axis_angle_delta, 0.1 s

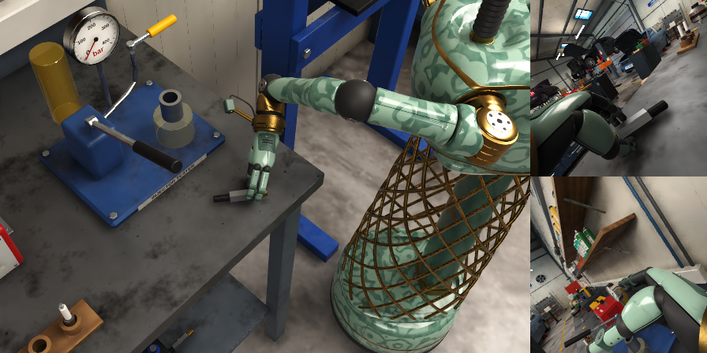R 430 -147 367, 29 95 -8, 96 -28 9, 81, tips 13 -10 103, 18 89 104, 3 90 105. L 469 155 18, 25 39 -89, 12 -92 -37, 27, tips 15 -21 103, 20 -60 105, 5 -60 105. Camera 489 828 1011, -4 -58 -82, -100 3 2

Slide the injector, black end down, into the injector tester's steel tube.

right position: 0.3 0.2 -0.1; rotation: -0.72 0.69 -0.05 0.3
left position: 0.2 0.4 -0.9; rotation: 0.26 0.96 0.13 0.5; gripper: 2.3; thumb: -0.2 0.1 0.1; index: 0.0 0.5 0.0; middle: 0.0 0.5 0.0
